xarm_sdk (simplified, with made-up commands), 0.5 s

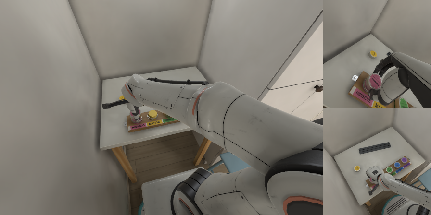R 485 151 81, 1 0 -100, 100 4 1, 52, tips 21 30 176, 34 104 178, 9 103 178, -14 61 80, -31 59 72. Camera 16 137 622, 65 -17 -74, -25 -97 0
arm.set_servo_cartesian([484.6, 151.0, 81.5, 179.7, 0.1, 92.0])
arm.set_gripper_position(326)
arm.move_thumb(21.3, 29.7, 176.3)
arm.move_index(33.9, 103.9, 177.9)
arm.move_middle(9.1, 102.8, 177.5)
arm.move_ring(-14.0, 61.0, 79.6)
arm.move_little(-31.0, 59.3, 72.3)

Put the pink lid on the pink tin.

arm.set_servo_cartesian([483.0, 150.1, 81.3, 180.5, 0.0, 92.1])
arm.set_gripper_position(235)
arm.move_thumb(22.3, 44.3, 173.6)
arm.move_index(33.1, 96.2, 176.2)
arm.move_middle(9.2, 96.5, 175.7)
arm.move_ring(-14.2, 61.4, 79.2)
arm.move_little(-30.4, 59.3, 72.3)
